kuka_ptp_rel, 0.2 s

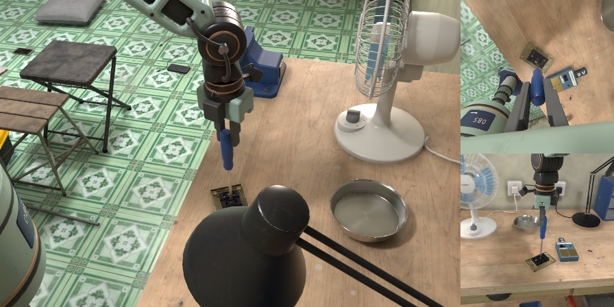R joints 20 35 -2 99 2 46 129, 557 -202 181, 0 0 -100, 48 -88 0, 19. Torso joints 249. Camera 269 -782 775, 32 65 -69, 87 -49 -5

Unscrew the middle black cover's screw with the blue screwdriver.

PTP_REL {A1 -0.02, A2 0.25, A3 -0.01, A4 0.27, A5 0.03, A6 -0.52, A7 -0.01}
GRIP(0.0)
